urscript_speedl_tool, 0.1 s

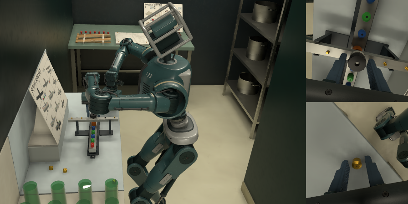R -185 1028 1684, 0 100 0, 92 0 -38, 31. L -252 921 1430, 0 100 0, -99 0 -13, 41. Base. Camera 1043, 3 50 87, 100 -6 0

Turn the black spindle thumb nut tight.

speedl(in_tool([0.000, 0.000, 0.000, 0.00, 0.00, 0.00]), a=5) # right
rq_move(182) # right
speedl(in_tool([0.000, -0.002, 0.008, 0.00, 0.01, -2.23]), a=5) # left
rq_move(161) # left
set_base([0.000, 0.000, 0.00])
